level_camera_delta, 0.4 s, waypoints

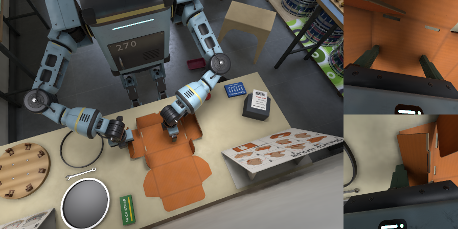R -246 995 280, -1 100 -1, 95 1 30, 0. L -13 1018 360, 0 100 0, 30 0 -95, 100. Base. Camera 1873, -1 91 41, 100 1 0

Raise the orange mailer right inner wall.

R528470509501500498500 L501515501499500500499 B500500500
